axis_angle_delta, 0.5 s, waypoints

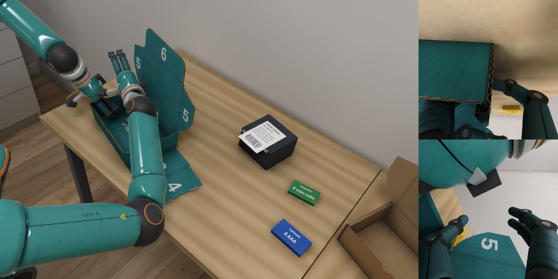R 554 205 137, 25 96 -14, -5 15 99, 71, tips 0 -45 146, 12 43 147, -12 43 147. L 511 181 16, 45 -11 -89, 11 99 -7, 4, tips 0 12 129, 12 -9 129, -12 -9 130. Base. Camera 168 -622 768, 48 51 -71, 78 -62 8

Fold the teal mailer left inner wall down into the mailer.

right position: 0.1 0.0 -2.0; rotation: 0.07 0.56 -0.83 0.2; gripper: 7.3; thumb: 0.0 -0.2 0.0; index: 0.0 0.1 0.0; middle: 0.0 0.1 0.0
left position: 0.0 0.0 0.0; rotation: -0.85 -0.52 -0.08 0.1; gripper: 0.0; thumb: 0.0 -1.1 -0.8; index: 0.0 0.5 -0.2; middle: 0.0 1.1 -0.6
base: 0.0 0.0 0.0
